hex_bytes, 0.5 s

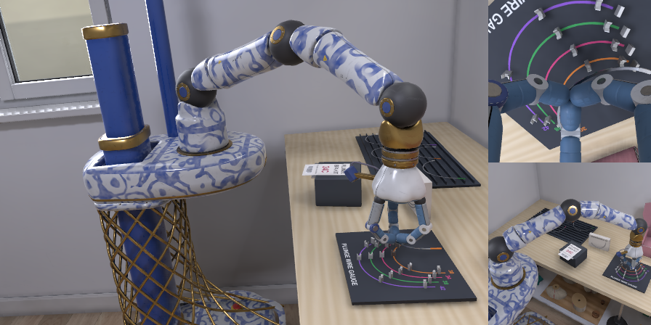R 233 428 701, -5 100 -4, 94 6 35, 2, tips 0 -9 133, 7 5 132, -7 5 132. Base. Camera 480, -3 33 94, 99 10 0

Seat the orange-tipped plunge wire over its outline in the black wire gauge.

7D780186884384B814FFF800800800800800800800800800800800800
